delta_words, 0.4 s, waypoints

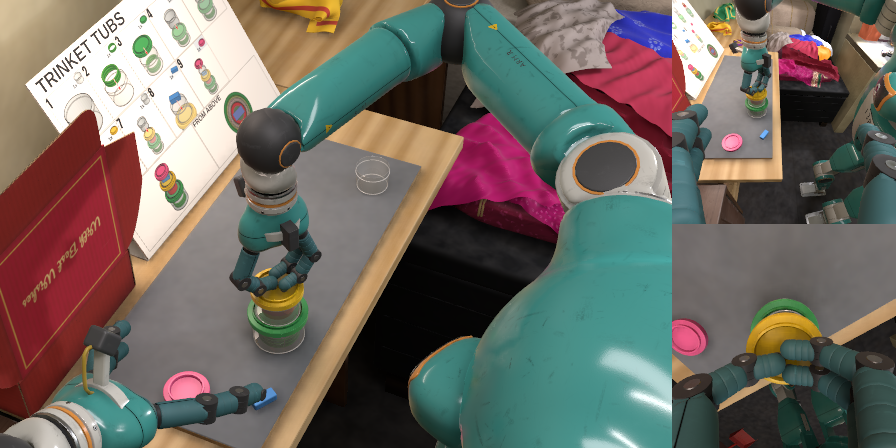R -70 943 862, 0 100 -1, 82 1 58, 0, tips 0 -8 129, 12 6 131, -12 6 131. L -138 743 576, 45 43 79, 88 -7 -47, 126, tips 0 75 145, 12 -74 147, -12 -74 147. Base. Camera 1048, 0 70 72, 100 -1 0

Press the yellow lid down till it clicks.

R down 14 tipleft 1t500505497i500495497m500495497 L down 1 tipaway 0 B501500500
